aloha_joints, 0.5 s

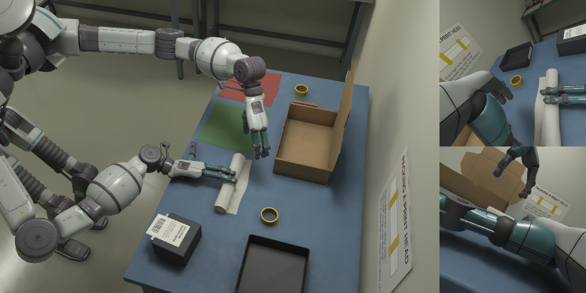R joints 87 34 -81 108 -10 -70 90, 816 -9 805, 56 6 -83, 83 -3 55, 119, tips 154 1 39, 38 178 119, 7 189 125. L joints 109 28 -64 65 86 -69 -23, 945 87 986, 1 -1 -100, -57 82 -1, 105, tips 22 5 153, 30 -121 155, 6 -121 155. Torso joints 384. Base. Camera 1096 -807 1939, -20 65 -74, 96 29 0
[1.908, 0.480, -1.116, 1.141, 1.495, -1.202, -0.398, 0.88, 0.022, 0.005, 0.153, 0.030, -0.121, 0.155, 0.006, -0.121, 0.155, 1.516, 0.594, -1.417, 1.877, -0.179, -1.230, 1.564, 1.00, 0.154, 0.001, 0.039, 0.038, 0.178, 0.119, 0.007, 0.189, 0.125, 0.384, 0.000, 0.000, 0.000]

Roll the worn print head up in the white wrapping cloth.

[1.909, 0.480, -1.116, 1.142, 1.495, -1.202, -0.397, 0.89, 0.022, 0.005, 0.153, 0.030, -0.121, 0.155, 0.006, -0.121, 0.155, 1.542, 0.570, -1.414, 1.794, -0.155, -1.172, 1.560, 1.00, 0.154, 0.001, 0.039, 0.037, 0.177, 0.120, 0.007, 0.189, 0.125, 0.383, 0.000, 0.000, 0.000]
